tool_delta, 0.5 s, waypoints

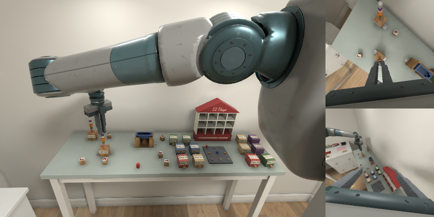R 455 64 752, -69 65 32, 52 13 85, 128. L -310 505 744, 0 100 -1, 65 0 76, 13. Base. Camera 662, 2 43 90, 100 -4 0

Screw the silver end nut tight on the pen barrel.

R500500500500500500500 L499500500500500572498 B500500500
